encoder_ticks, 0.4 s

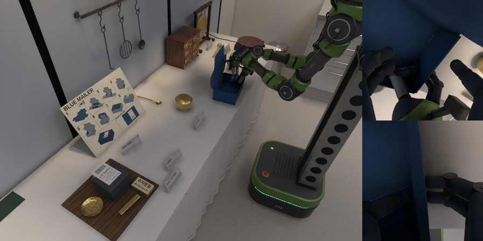R joints -3 -5 100 40 -78 83, 502 -133 25, 32 0 -95, 0 -100 0, 5, tips 0 -12 128, 12 10 128, -12 10 128. L joints -27 12 93 30 -61 143, 549 -87 114, 11 -19 -97, 48 -85 22, 79, tips 0 49 145, 12 -47 146, -12 -47 146. Torso joints 618. Base. Camera 264 1371 1006, 30 -68 -67, -91 -41 1
2017,1993,3188,2506,1156,2997,5,0,-12,128,12,10,128,-12,10,128,1746,2187,3108,2393,1351,3669,79,0,49,145,12,-47,146,-12,-47,146,618,0,0,2048

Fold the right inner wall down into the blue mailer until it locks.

2018,1994,3183,2509,1158,2994,0,0,-1,121,12,2,125,-12,3,125,1744,2186,3087,2400,1373,3659,79,0,48,145,12,-47,146,-12,-47,147,618,0,0,2048
